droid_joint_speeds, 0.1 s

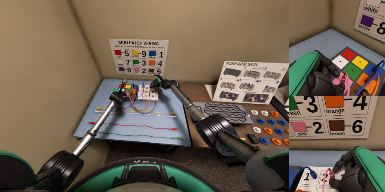R joints 39 8 -31 52 35 -33 43, 660 -56 64, 15 63 -77, 96 -28 -4, 5, tips 16 33 125, 18 61 126, 6 45 63, -10 43 56, -22 42 51. L joints 14 13 -24 89 -18 -58 103, 574 155 64, 50 -38 -78, -56 -83 4, 8, tips 15 -30 124, 15 -62 125, 7 -44 71, -10 -41 64, -22 -40 57. Torso joints 364. Base. Head 0 49. Camera 89 0 618, 64 0 -77, 0 -100 0

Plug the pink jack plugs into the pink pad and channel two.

[-0.46, 0.46, 0.10, 1.23, -0.21, -0.52, 0.30, 0.92, 0.000, 0.000, 0.000, 0.000, 0.000, 0.000, 0.000, -0.011, 0.020, 0.001, -0.012, 0.012, -0.007, -0.012, 0.003, -0.38, 0.33, 0.22, 0.93, 0.29, -0.42, -0.26, 0.90, 0.000, 0.000, 0.000, 0.000, 0.000, 0.000, -0.010, 0.001, 0.011, 0.000, 0.000, 0.000, 0.000, 0.000, 0.000, 0.000, 0.000, 0.000, 0.00, 0.00, 0.00]
